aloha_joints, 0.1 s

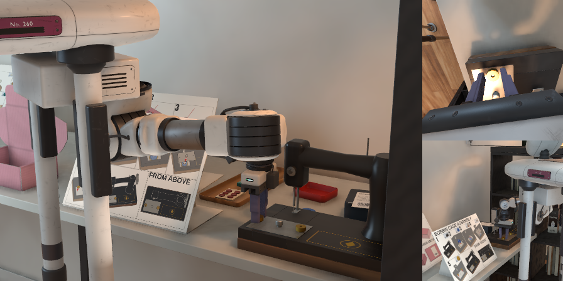R joints 78 100 -96 137 92 -79 -63, 563 -59 925, 1 0 -100, 85 52 1, 32. Torso joints 681. Base. Camera -306 -1258 1505, 50 82 -26, 85 -52 0
[1.366, 1.738, -1.678, 2.398, 1.600, -1.374, -1.100, 0.29, 0.681, 0.000, 0.000, 0.000]

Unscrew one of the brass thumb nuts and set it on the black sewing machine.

[1.362, 1.742, -1.682, 2.398, 1.599, -1.371, -0.583, 0.29, 0.680, 0.000, 0.000, 0.000]
